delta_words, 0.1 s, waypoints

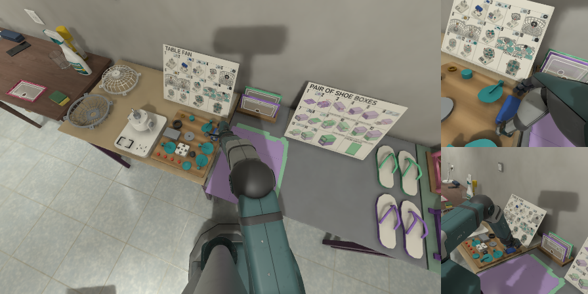R -23 838 476, -42 89 17, 37 0 93, 80, tips 15 0 125, 21 95 126, 4 96 125. Base. Head 90 65. Camera 884, 0 91 42, 100 0 0

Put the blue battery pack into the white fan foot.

R down 12 tipaway 0 open 1t500499499i500500500m500498500 B500500501 E499500
